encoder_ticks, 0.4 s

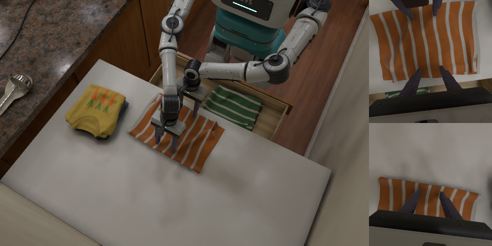R joints 82 -4 -99 29 -95 67 35, 676 -59 831, 24 0 -97, 0 -100 0, 62. L joints 89 -1 -108 76 -97 70 80, 492 -58 831, 18 0 -98, 1 -100 0, 62. Torso joints 360. Base. Camera 1093 274 2121, -38 -22 -90, -49 87 0
2980,2006,924,2376,969,2813,2449,62,3063,2035,821,2911,942,2850,2962,62,360,0,0,2048

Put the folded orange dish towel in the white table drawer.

2964,1986,923,2334,969,2802,2435,62,3049,2039,813,2911,930,2833,2961,62,360,0,0,2048
